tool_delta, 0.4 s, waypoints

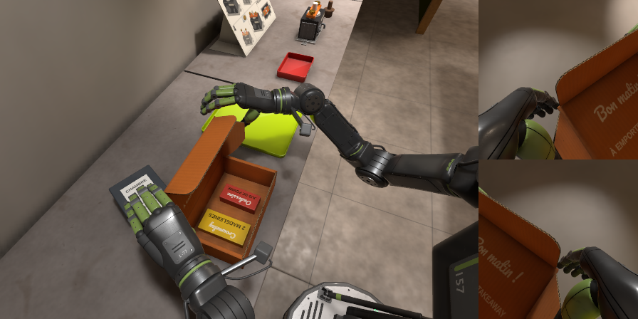R -56 438 455, -80 59 -8, -59 -80 -6, 84, tips 17 -3 124, 21 96 125, 4 96 125, -13 97 122, -27 94 107. L -155 442 217, -51 59 62, 38 81 -45, 83, tips 16 2 124, 21 -96 125, 4 -96 126, -12 -97 122, -28 -97 106. Base. Camera 645, -1 79 61, 100 2 0

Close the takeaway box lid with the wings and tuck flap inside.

R528500512518500500499t502500500i500500500m500501500r500500500l499503498 L528500512481500501499t502499500i500499501m500500500r500500500l500500500 B500500500
